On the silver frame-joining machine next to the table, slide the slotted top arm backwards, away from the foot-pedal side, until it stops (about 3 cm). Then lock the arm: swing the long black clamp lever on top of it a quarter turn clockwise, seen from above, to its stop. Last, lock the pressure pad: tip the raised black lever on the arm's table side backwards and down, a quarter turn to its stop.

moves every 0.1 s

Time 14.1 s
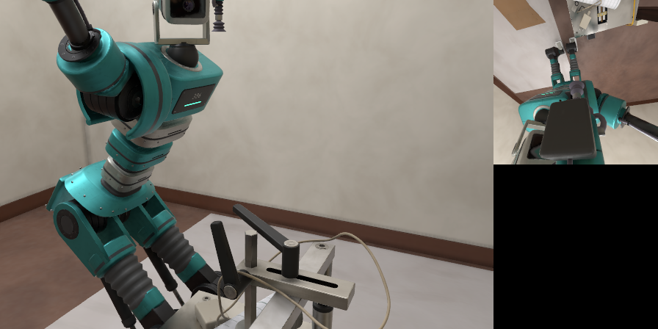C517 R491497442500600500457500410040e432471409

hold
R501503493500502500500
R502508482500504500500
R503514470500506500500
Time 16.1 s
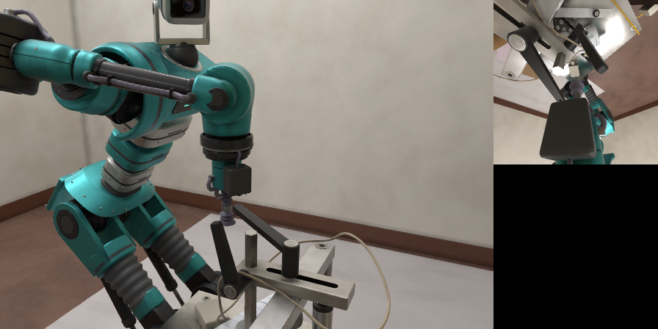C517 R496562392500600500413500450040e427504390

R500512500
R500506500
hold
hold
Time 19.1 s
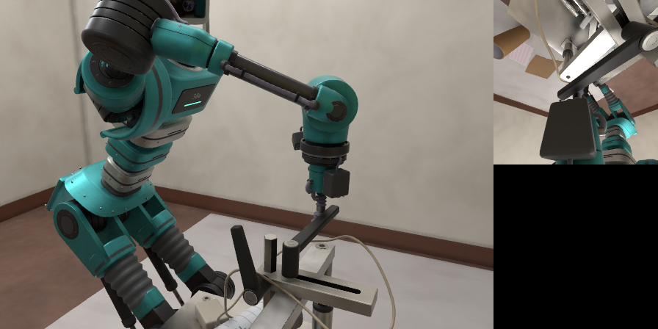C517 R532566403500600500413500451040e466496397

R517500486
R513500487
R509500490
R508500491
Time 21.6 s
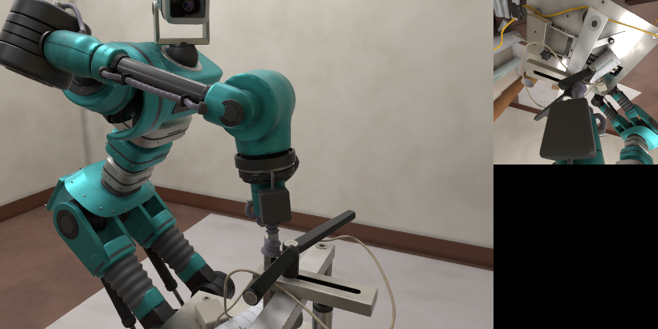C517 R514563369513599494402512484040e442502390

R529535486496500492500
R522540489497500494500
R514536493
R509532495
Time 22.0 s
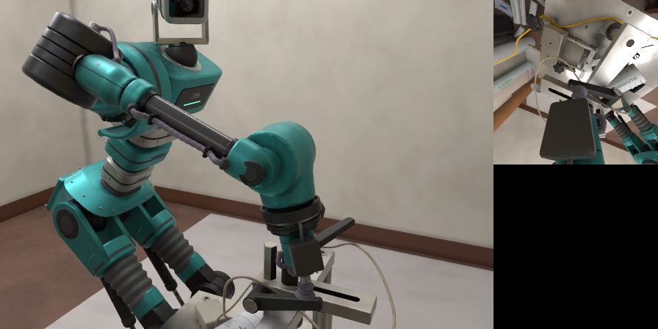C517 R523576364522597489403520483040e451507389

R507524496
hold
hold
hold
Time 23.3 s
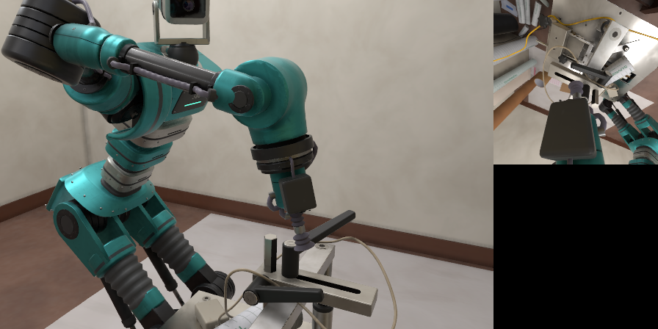C517 R519554366522597489404520483040e442499391

R489457505
R491466504
R495481503
R499494501
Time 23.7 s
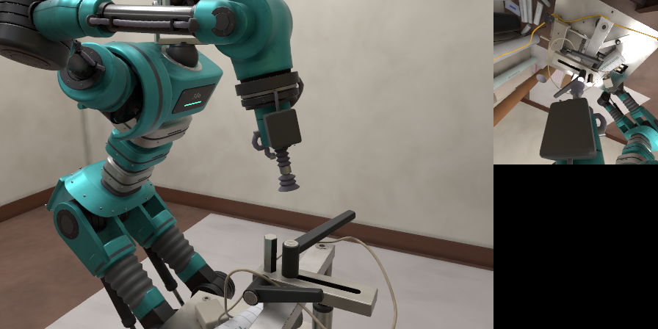C517 R515540368522597489404520483040e438496392

hold
hold
R500500500
hold
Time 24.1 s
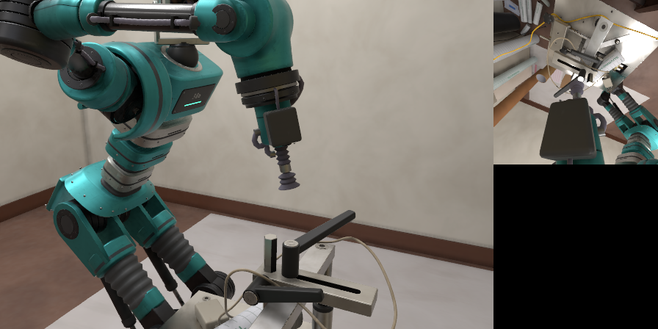C517 R515539368522597490403520483040e438496392

hold
hold
hold
hold
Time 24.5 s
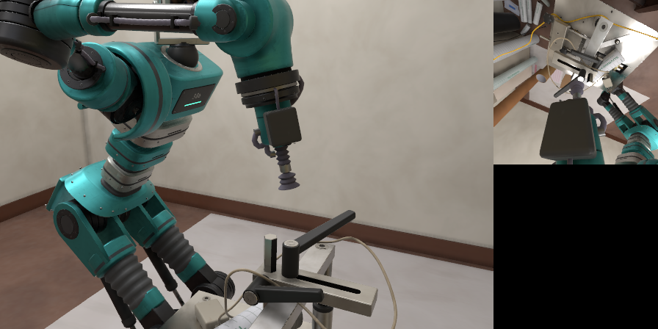C517 R515539368522597490403520483040e438496392

hold
hold
hold
hold
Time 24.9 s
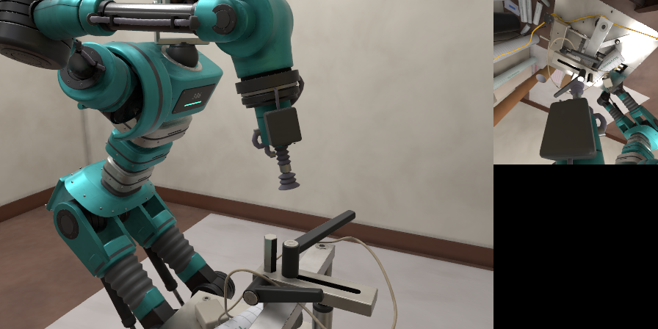C517 R515539368522597490403520483040e438496392

hold
hold
hold
hold
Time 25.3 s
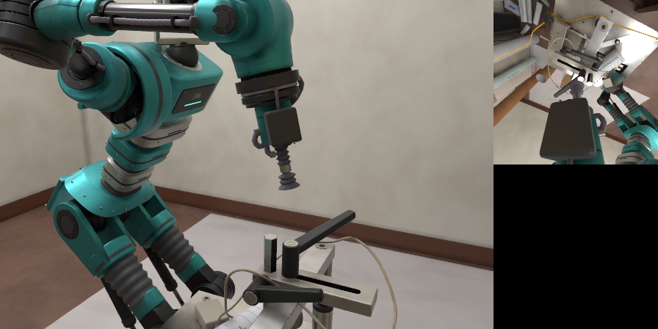C517 R515539368522597490403520483040e438496392

done
